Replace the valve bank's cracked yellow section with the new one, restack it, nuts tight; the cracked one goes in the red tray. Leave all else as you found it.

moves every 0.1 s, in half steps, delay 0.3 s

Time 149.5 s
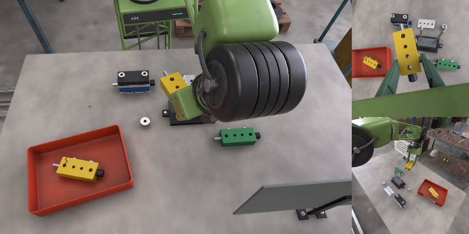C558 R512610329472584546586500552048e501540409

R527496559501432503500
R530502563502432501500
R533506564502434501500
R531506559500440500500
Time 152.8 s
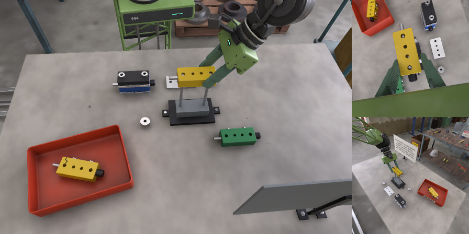C558 R524625356446584495491500600048e515511448

R500504500
R500514500
R501530498
R502542501
R502550501
R500552500
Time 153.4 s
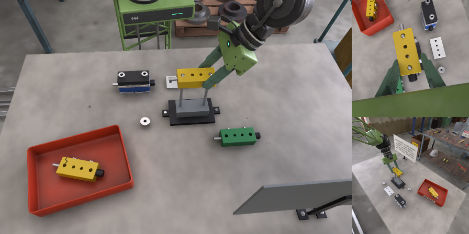C558 R524627356446584495491500600048e516511447

R500552500
R500554500
R501550503
R500544500
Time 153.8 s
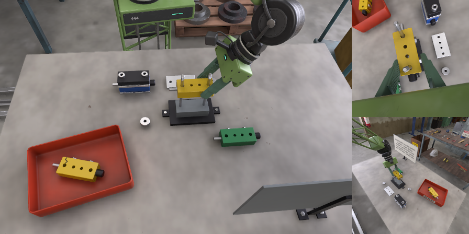C558 R524637356446584495491500600048e518515442

R500534500
R500522500
R501512503
R502508501
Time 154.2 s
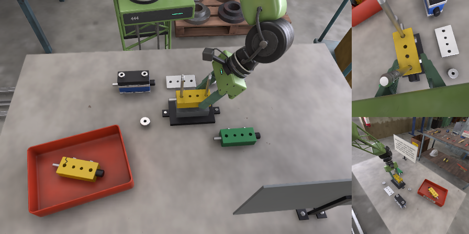C558 R524649356446584495491500600048e521520437

R500504500
hold
hold
R498502499499500502511
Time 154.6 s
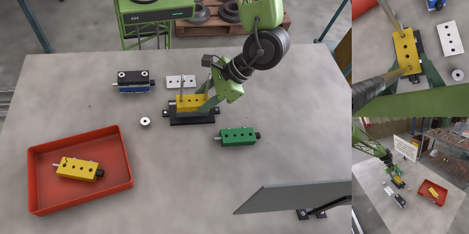C558 R524653356446584495491500600048e522522435

hold
R500500500
hold
R506492500
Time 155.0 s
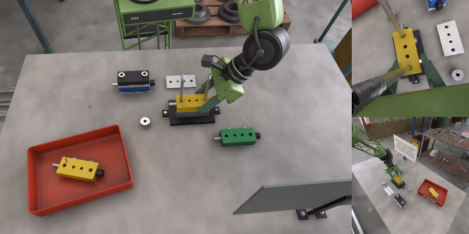C558 R524653356446584495491500600051e521522435

R510484501
R520470503
R525460502
R518458502
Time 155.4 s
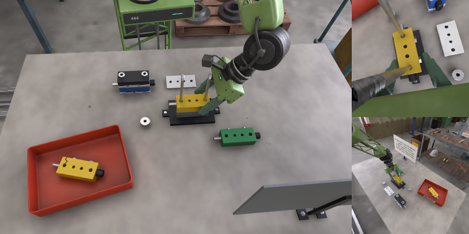C558 R525653356445584495491500600060e522522435

R509460503
R510462508
R518466516
R525474534
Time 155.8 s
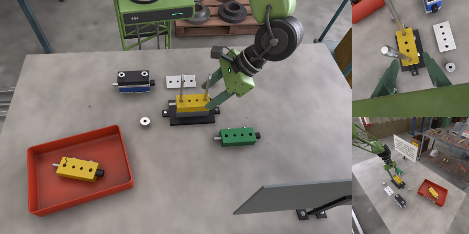C558 R529645356445584495491500600060e523519439

R527484545499500502500
R516496552499500504500
R501510553500500506500
R475524551499500508500
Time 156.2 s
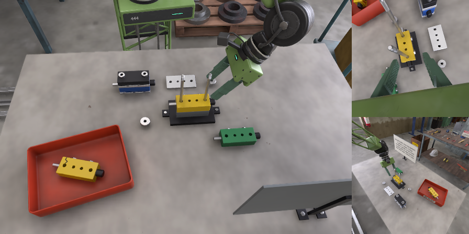C558 R533638360445584495491500600060e523516444

R453538547499500508500
R434548545501502511500
R428554545500502513500
R434550539501500511500
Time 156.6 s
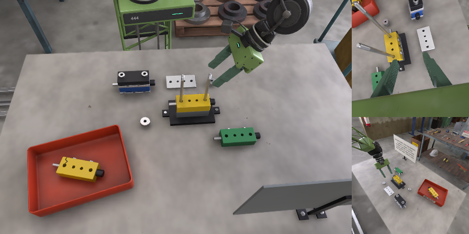C558 R533640371442581494491501600060e524513450

R446538535499500508500
R463526523
R478516514501500503500
R490506505501500503500
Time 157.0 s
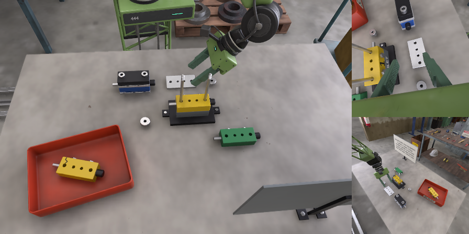C558 R518651381435576494491500600060e523513448

hold
hold
hold
R501508503
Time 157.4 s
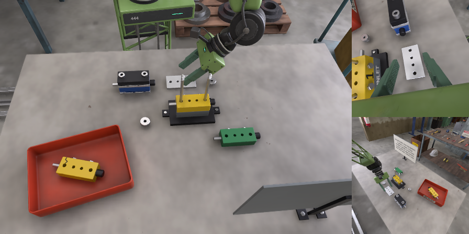C558 R512655384433574494491500600060e522514447

R501518503
R500528500
R500532500
R500526500
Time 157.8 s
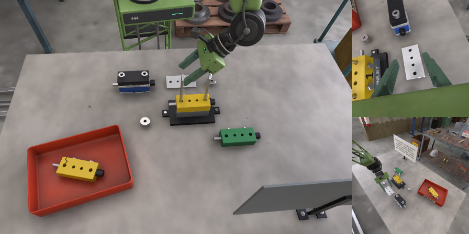C558 R513655384433574494491500600060e522514446

R500516500
hold
hold
R500500500
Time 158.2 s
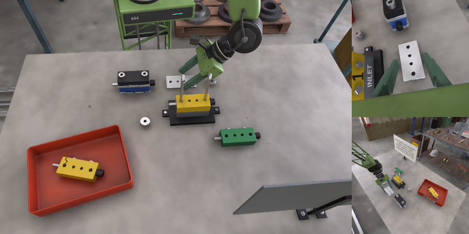C558 R513661384433574494491500600060e524517443

hold
R500500500500500500460
R500500500500500500460
R500500500500500500460
R500500500500500500460
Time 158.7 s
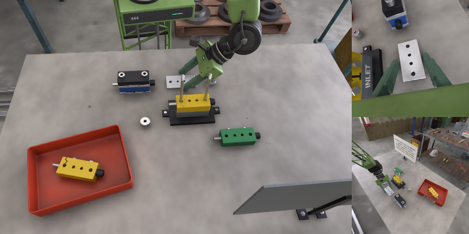C558 R513662384433574494491500600060e525518442

R500500500500500500490
R500500500500500500490
R500498500500500500490
R500492500
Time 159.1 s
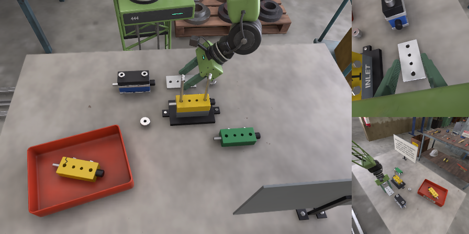C558 R512662384433574494491500600051e525518442

R500482500
R500462500
R500442500
R500420500
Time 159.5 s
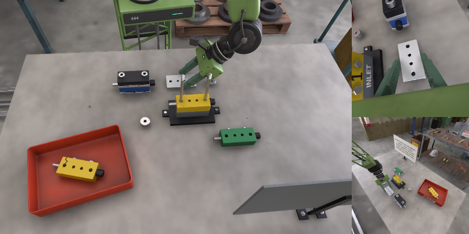C558 R512661384433574494491500600051e524517443

R500406500
R500396500
R501396496
R504400482
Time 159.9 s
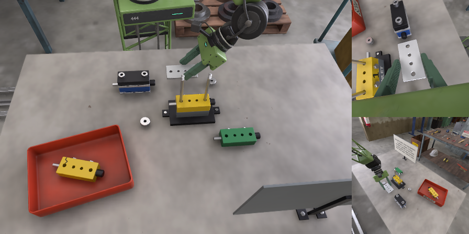C558 R513647384433574494491500600051e520511450

R508404465
R515418444
R518434426
R520454414
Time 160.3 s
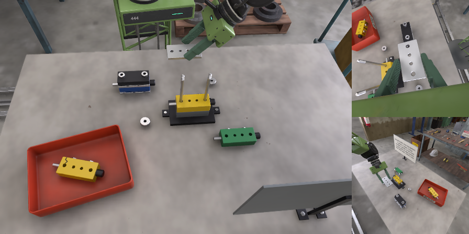C558 R513625382434574494491500600051e514503461

R521468412
R518482426
R512496445
R508514465
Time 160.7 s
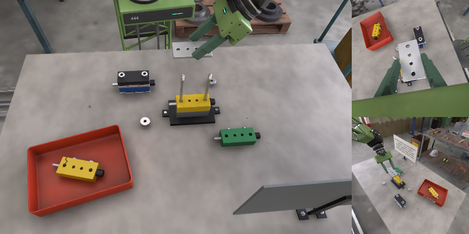C558 R517612366433574495492500600051e513504459

R504530480
R503534492
R501524498
R500512500
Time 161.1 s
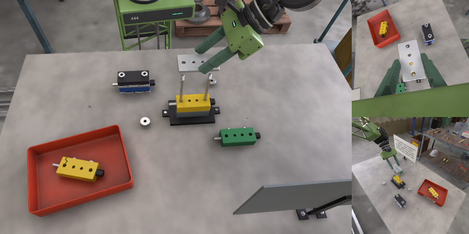C558 R520612356433574494491500600051e516509450

hold
hold
R500502500
R500506500
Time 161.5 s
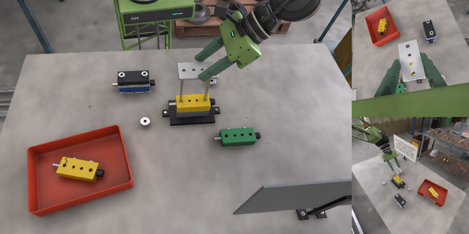C558 R520616355433574494491500600051e517511448

R498508499
R498510499
R500510500
R500510500
R500510500
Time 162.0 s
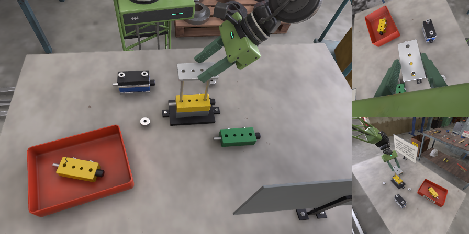C558 R520617355433574494491500600051e517512447

R500510500
R500510500
R500508500
R500508500
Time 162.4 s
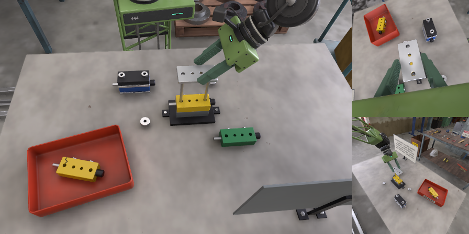C558 R520620355433574494491500600051e518512447

R500510500
R500510500
R500510500
R500508500
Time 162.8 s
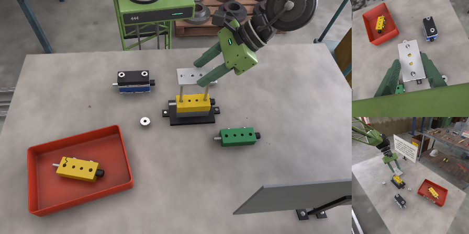C558 R520622355433574494491500600051e518513446

R500506500
hold
hold
hold
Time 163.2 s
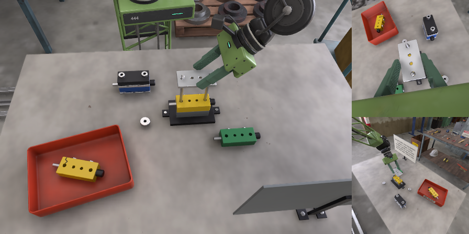C558 R520624355433574494491500600051e519514445

R500506500
R500516500
R500532500
R500546500
R500554500
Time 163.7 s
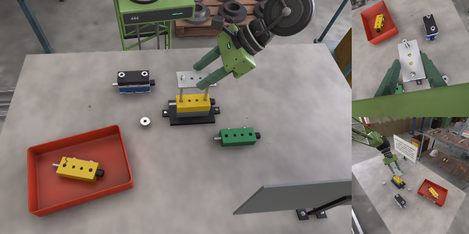C558 R520625355433574494491500600051e519514445

R500556500
R500552500
R502550501
R500538500
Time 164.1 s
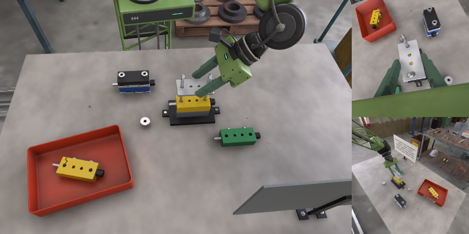C558 R520634355433574494491500600051e521517441

R500524500
R500516500
R500512500
R500506500
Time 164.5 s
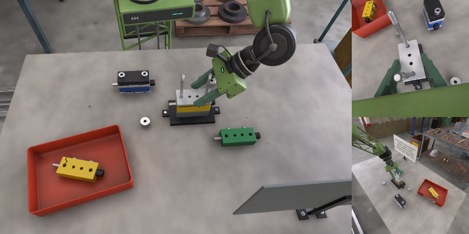C558 R520644355433574494491500600051e523521436

hold
hold
R500502500500500500511
R500500500
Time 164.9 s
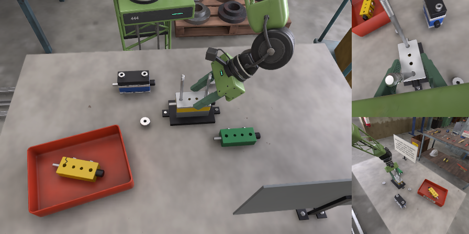C558 R520646355433574494491500600051e523522435

hold
R500498500
R506494500
R515486501
R516478501
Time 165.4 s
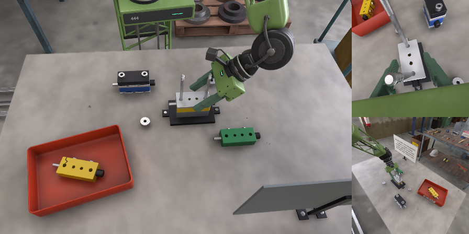C558 R520646355433574494491500600062e523522435

R515472501
R512468502
R513470506499500497500
R523486512
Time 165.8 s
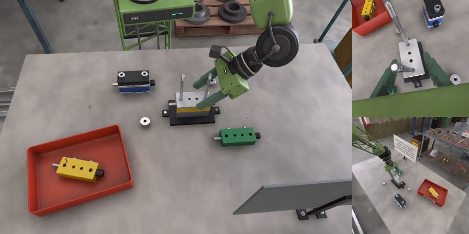C558 R522644355433574494491500600062e524521437

R537504515499500496500
R556522510502500488500
R563528500503500480500
R563530477502500469500
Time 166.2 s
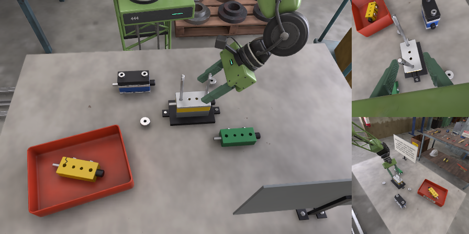C558 R526638357434575494491501600062e524519440

R558530454504500457500
R551528430506500445500
R550526413506500439500
R541522415504500442500
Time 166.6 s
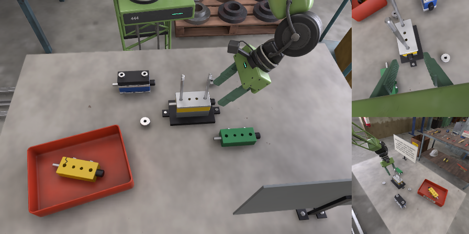C558 R539644356445583495491501600062e527521439

R532514429501500452500
R523508451501500466500
R515506469501500479500
R507502485499500489500
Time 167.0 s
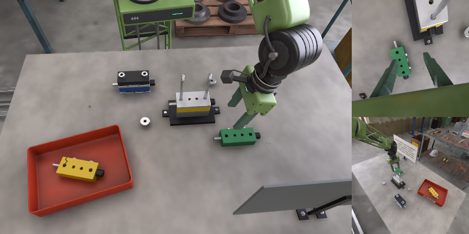C558 R549649340482598499492499600062e520525430

R501500496499500496500
hold
hold
hold
